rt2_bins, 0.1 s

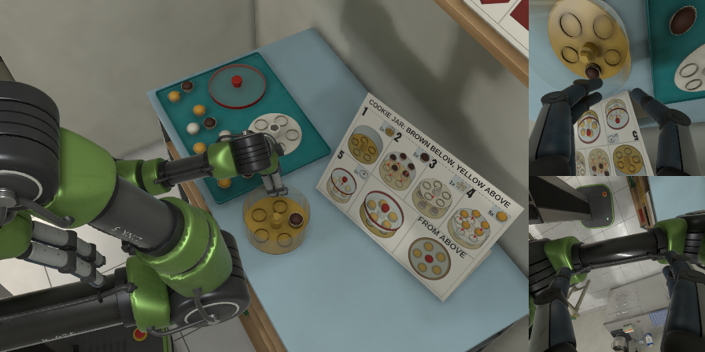R 276 -198 1496, 0 0 -100, 100 0 0, 126, tips 0 -75 146, 12 74 147, -12 74 147. L 633 227 938, 28 -3 -96, 10 99 0, 40, tips 0 29 146, 12 -28 147, -12 -28 147. Base. Camera 501 -460 2037, 8 54 -84, 99 -17 -2

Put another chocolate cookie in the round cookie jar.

0 128 128 128 128 128 128 0 128 128 128 128 128 128 128 128 128 118 148 126 128 128 125 175 128 128 128 128 128 128 128 128 128 128 128 128
